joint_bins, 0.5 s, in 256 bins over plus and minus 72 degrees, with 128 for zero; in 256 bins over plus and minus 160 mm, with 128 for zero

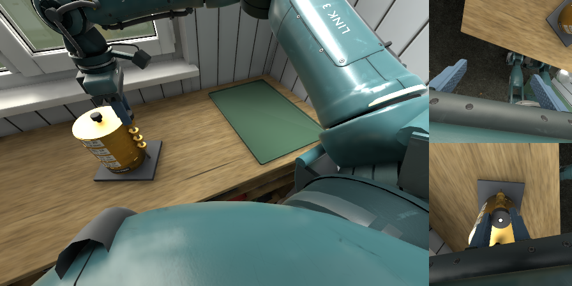R joints 116 11 -109 82 -63 81 167, 475 -6 1006, 1 0 -100, -98 21 0, 31. L joints 143 67 -108 104 -62 115 -140, 355 349 1157, 0 0 -100, 0 -100 0, 110. Torso joints 350. Base. Head -31 51. Camera 95 -39 1272, 55 -32 -77, -51 -86 0

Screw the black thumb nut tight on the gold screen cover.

128 128 128 128 128 128 126 107 128 128 128 128 128 128 128 255 128 128 128 128 128 128
